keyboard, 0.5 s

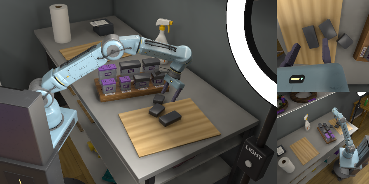R 151 795 1097, -39 89 -24, -54 -1 84, 67. Base. Camera 936, 2 59 81, 100 -3 0

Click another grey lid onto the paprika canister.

> d15 f67 s26 q2 j1
